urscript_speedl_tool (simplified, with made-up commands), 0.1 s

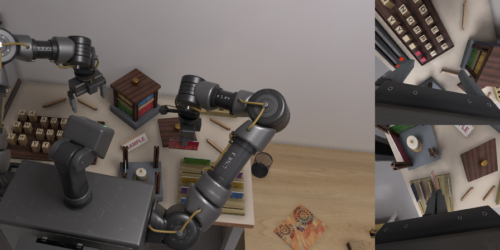R 92 1075 850, -1 100 0, 1 0 100, 2. L -259 1066 1002, 0 100 0, 74 0 68, 110. Base. Camera 1266, 7 76 65, 100 -10 0

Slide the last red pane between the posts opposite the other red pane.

right: speedl(in_tool([0.231, 0.008, -0.016, 0.01, 0.03, -0.15]), a=5)
right: rq_move(255)
left: speedl(in_tool([0.000, 0.000, 0.000, 0.00, 0.00, 0.00]), a=5)
left: rq_move(0)
set_base([0.000, 0.000, 0.00])
